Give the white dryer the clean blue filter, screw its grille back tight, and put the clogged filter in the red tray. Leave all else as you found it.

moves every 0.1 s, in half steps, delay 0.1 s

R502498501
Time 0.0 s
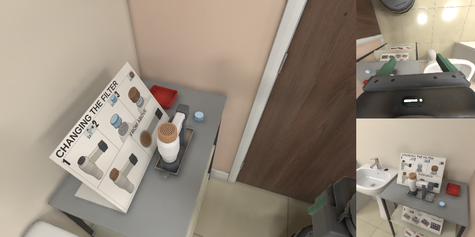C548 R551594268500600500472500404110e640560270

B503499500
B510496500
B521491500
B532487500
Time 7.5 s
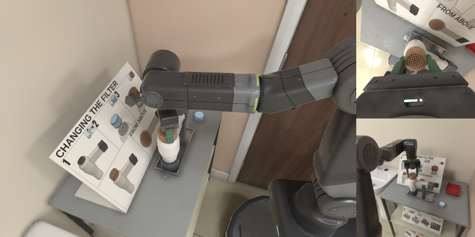C548 R490634355500600500462500592057e575556324

R501498498499386502500
R503498499499386502500
R503498499500388500500
R503498499500388500500
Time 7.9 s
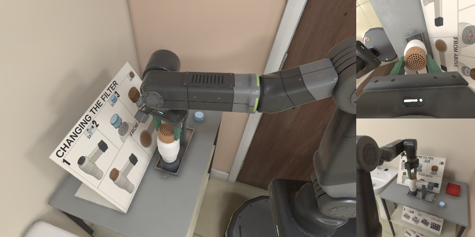C548 R490634355500600500406500534057e576556324

R503498499500386500500
R503498499500386500500
R503498499500388500500
R503498499500388500500
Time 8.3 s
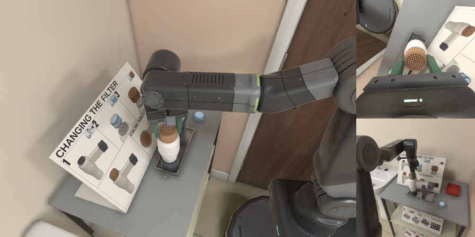C548 R490634355500600500412500453057e576556324

R503498499500386500500
R503498499501386498500
R503498499501388498500
R503498499499388497500
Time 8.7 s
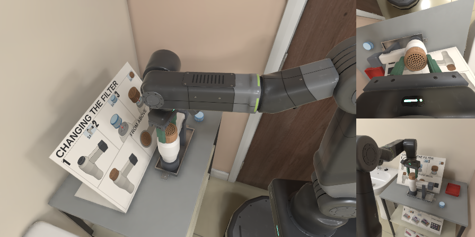C548 R490634355499600500475500403057e576556324

R504498500501386498500
R504498500500386500500
R504498500500388500500
R503498499501388498500
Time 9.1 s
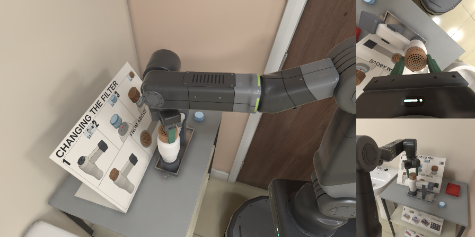C548 R490634354499600500555500416057e576556324

R503498499501386498500
R502498501500386500500
R502498501500388500500
R502498501500388500500
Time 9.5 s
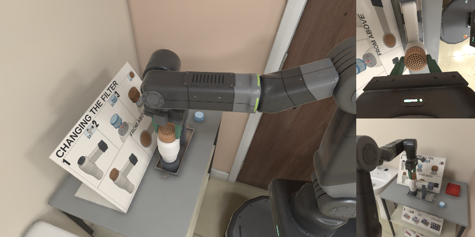C548 R490634354500600500599500484057e576556324

R503498499500386500500
R503498499500386500500
R503498499500386500500
R503498499500390500500
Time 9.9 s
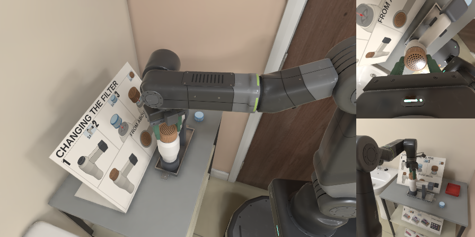C548 R490634355500600500578500563057e576556324

R503498499500408500500
R503498499500432500510
R503498499500462500509
R503500499500486500500
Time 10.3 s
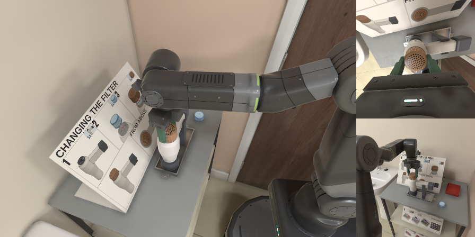C548 R490634355500600500537500593067e576556324

hold
R502498501500504500500
R502498501500526500500
R503498499500552500500
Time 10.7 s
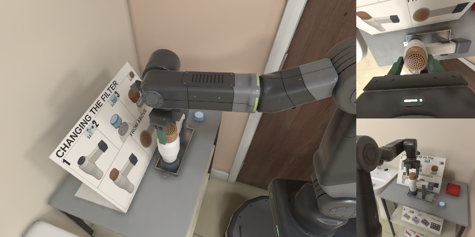C548 R490634355500600500543500591066e575556324

R503498499500582500500
R503498499500602500500
R503500499500610500500
R503500499500612500500
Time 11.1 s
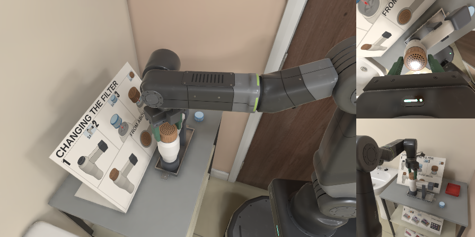C548 R490634355500600500590500543066e576556324

R501498498500614500500
R500498500500614500500
R502498501500612500500
R503498499500612500500
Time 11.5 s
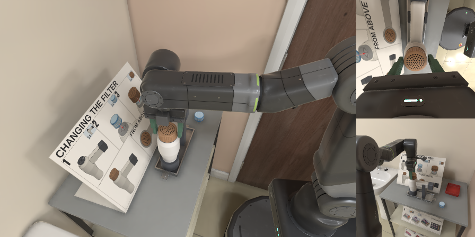C548 R490634355500600500592500462066e576556325

R503498499500614500500
R503500499500614500500
R503500499500612500500
R503498499500612500500
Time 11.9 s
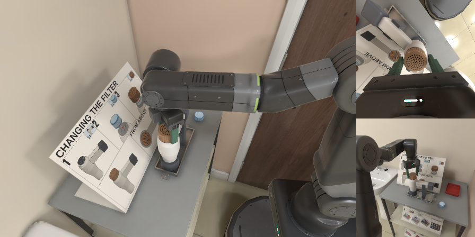C548 R490634355500600500534500406066e576556324

R503498499500612500500
R502498501500612500500
R502500501500614500500
R503500499500614500500
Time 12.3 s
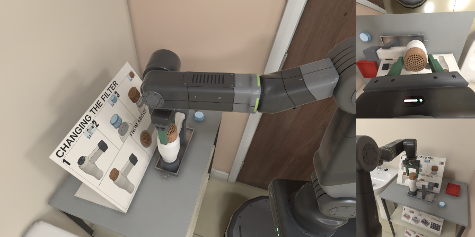C548 R490634355500600500453500412066e576556324

R503498499500612500500
R501498498500612500500
R503498499500614500500
R503500499499614502500
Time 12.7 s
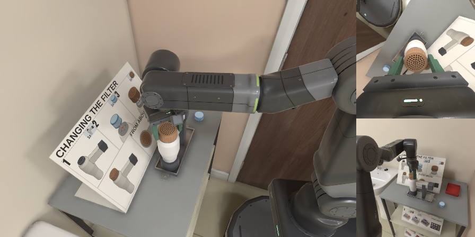C548 R490634354501600500403501475066e575556324

R503498499499612502500
R502498501500612500500
R502498501500612500500
R503500499500614500500
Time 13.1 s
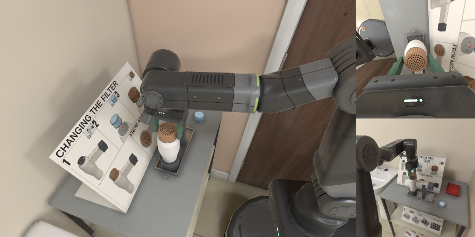C548 R490634355500600500416500555066e575556324

R503498499500614500500
R501498498500610500500
R503500499500592500500
R503500499500568500500
